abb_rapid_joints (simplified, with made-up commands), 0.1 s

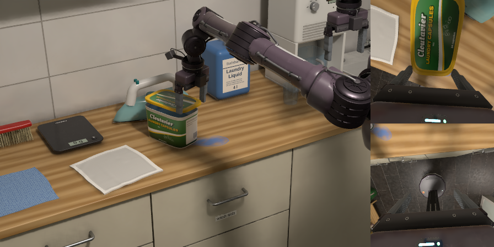R joints 145 18 -102 104 -84 52 173, 374 -25 338, 0 0 -100, 0 -100 0, 110. L joints 110 22 -130 44 -76 33 -49, 665 324 146, 9 2 -100, 34 -94 1, 101. Torso joints 738. Camera -898 1157 958, 80 -41 -45, -47 -88 -3
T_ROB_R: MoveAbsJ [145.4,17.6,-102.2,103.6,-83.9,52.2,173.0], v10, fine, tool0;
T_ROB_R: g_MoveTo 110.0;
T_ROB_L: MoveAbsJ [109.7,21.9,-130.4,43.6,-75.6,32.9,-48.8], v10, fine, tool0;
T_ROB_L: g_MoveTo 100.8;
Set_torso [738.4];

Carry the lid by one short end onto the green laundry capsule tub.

T_ROB_R: MoveAbsJ [145.4,17.7,-102.3,103.6,-83.9,52.1,172.9], v10, fine, tool0;
T_ROB_L: MoveAbsJ [109.2,23.5,-130.0,44.9,-74.7,31.8,-48.6], v100, fine, tool0;
T_ROB_L: g_MoveTo 96.1;
